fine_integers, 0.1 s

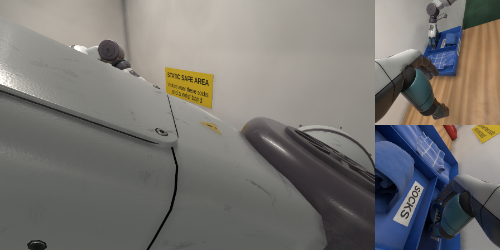R 859 -149 28, 35 0 -94, 10 99 4, 54, tips 21 20 153, 30 95 155, 6 94 155. L 579 309 231, 0 0 -100, -57 82 0, 86, tips 21 -4 153, 30 -111 155, 6 -111 155. Base. Camera 275 -446 477, 55 76 -36, 81 -58 1
85861,-14926,2763,1422,27851,254,5435,2091,1984,15297,3024,9513,15494,567,9405,15459,57901,30922,23098,9398,-29936,-6,8629,2082,-444,15333,2975,-11103,15494,570,-11123,15472,0,0,0

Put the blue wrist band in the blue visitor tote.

85861,-14926,2863,1420,27851,255,4044,2091,2084,15297,3024,9414,15494,567,9305,15459,57912,30916,23076,9398,-29933,-6,8662,2085,-428,15332,2969,-11090,15489,577,-11093,15474,-1,11,0
